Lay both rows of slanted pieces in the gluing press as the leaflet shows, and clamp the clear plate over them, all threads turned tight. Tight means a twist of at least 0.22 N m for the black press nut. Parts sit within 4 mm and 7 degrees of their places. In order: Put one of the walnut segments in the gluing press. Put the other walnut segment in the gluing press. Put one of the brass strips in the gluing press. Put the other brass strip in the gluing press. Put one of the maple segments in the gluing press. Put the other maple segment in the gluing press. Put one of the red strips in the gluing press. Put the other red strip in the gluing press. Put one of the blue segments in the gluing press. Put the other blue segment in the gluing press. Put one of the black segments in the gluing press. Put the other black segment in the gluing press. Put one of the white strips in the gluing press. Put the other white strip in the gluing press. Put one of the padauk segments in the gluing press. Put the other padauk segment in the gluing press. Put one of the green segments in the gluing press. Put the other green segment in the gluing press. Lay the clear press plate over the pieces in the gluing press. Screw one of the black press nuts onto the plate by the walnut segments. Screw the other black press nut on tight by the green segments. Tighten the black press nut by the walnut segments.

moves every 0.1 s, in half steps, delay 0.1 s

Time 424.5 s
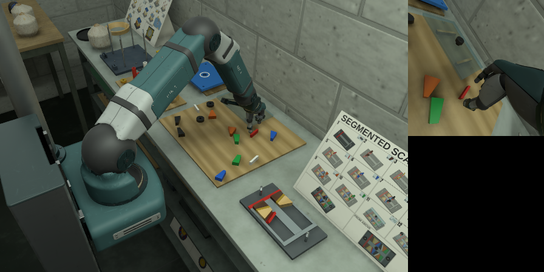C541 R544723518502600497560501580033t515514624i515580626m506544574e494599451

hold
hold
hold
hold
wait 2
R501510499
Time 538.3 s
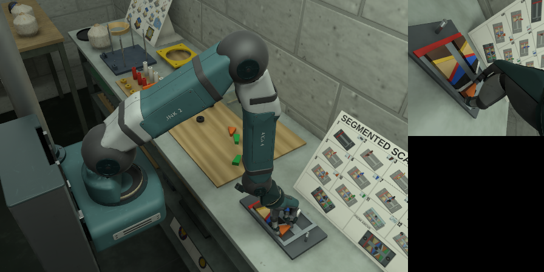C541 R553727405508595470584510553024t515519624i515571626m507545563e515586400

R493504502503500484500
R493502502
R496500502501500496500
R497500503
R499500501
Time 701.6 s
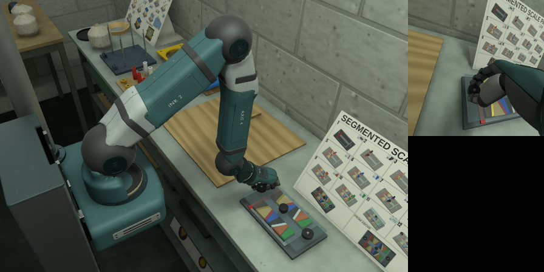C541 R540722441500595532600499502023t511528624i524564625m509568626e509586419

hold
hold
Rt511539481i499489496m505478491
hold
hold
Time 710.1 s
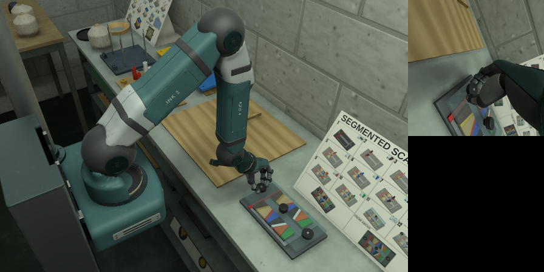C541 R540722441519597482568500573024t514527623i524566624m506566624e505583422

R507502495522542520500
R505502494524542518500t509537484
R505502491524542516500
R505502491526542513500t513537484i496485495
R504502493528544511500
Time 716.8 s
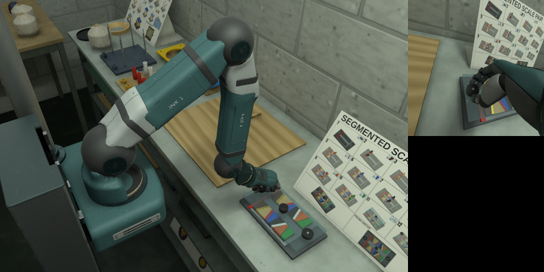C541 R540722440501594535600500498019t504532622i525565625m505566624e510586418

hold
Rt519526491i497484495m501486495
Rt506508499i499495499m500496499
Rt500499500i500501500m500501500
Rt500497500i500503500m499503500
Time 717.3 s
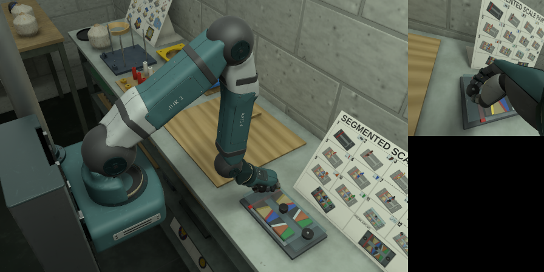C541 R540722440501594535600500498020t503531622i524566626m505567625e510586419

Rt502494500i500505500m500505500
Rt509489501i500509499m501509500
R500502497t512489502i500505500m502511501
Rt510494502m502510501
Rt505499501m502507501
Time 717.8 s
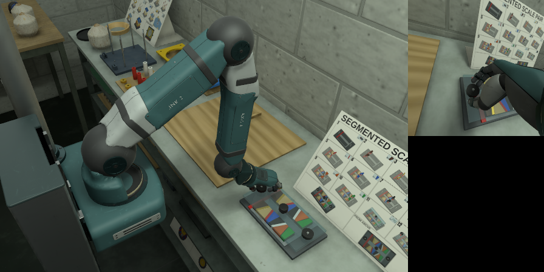C541 R540722440501593536600500497039t509520623i524574625m506575624e510586418

Rt502502501m501505501
hold
Rm500502501
hold
Rm500501501
R500500503m499500501
hold
Rm499499501
hold
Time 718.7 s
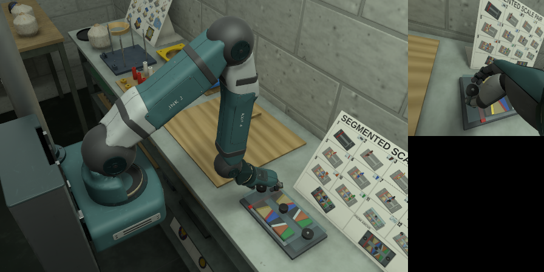C541 R540722440502593536600500496041t514520625i524574626m507579626e510586418

hold
R497476497501502501500t501492500i500508500m500507500
R491446495497498500500t501489500i500511500m500512500
R475424489484482497500i500509500m500507499
R461416484470464495500m500500499
R464412489463452494500
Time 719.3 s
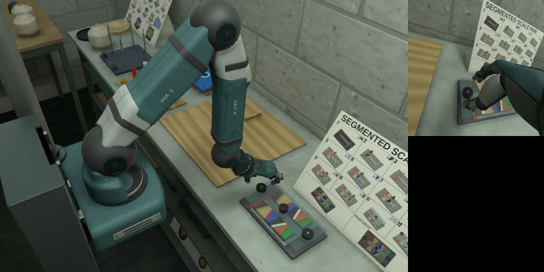C541 R537710438500596529600498505060t515510625i524583626m506588626e502576415

R471412493460448494500
R473434492469460496500
R481468494484480499500
hold
hold
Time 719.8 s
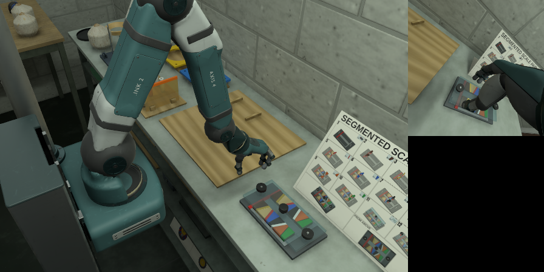C541 R530694434499600504593499537060t515509625i524584626m506585625e481558407

hold
hold
hold
hold
hold
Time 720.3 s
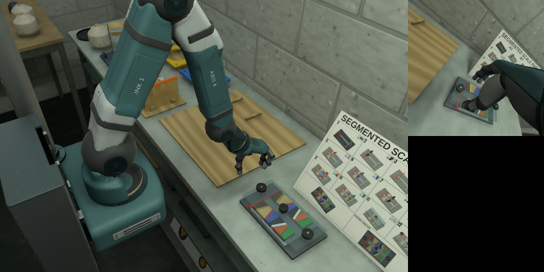C541 R530694435499600504593500537060t515509625i524584626m506585625e480558407

hold
hold
hold
hold
hold
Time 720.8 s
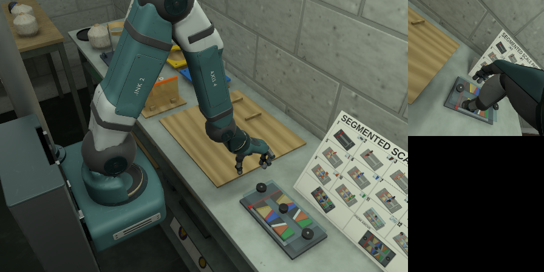C541 R530694435499600504593500537060t515509625i524584626m506585625e480558407

hold
hold
hold
hold
hold
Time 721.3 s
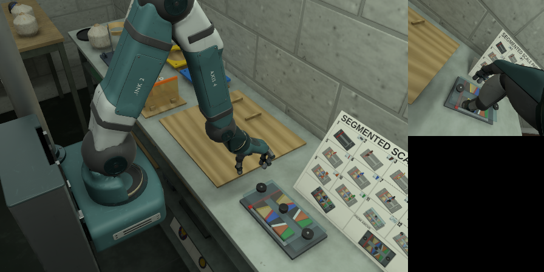C541 R530694435499600504593500537060t515509625i524584626m506585625e480558407

done
